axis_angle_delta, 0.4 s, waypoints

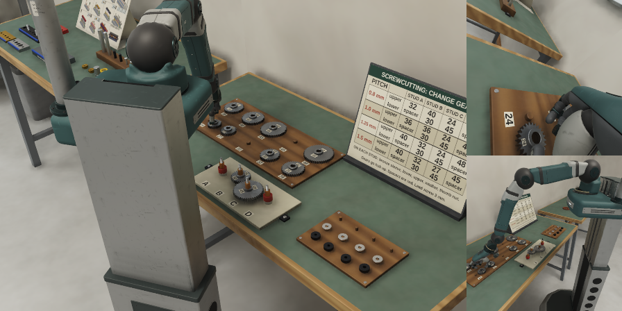R 656 165 28, 3 1 -100, 97 24 3, 23, tips 16 20 107, 17 73 107, 6 43 75. Base. Camera -1077 -696 1173, 75 35 -56, 36 -93 -9

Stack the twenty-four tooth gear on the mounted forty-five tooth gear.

position: 0.1 -0.1 -2.1; rotation: 0.86 0.05 0.51 0.2; gripper: 2.2; thumb: 0.0 0.0 -0.1; index: 0.0 0.0 0.0; middle: 0.0 0.0 0.0
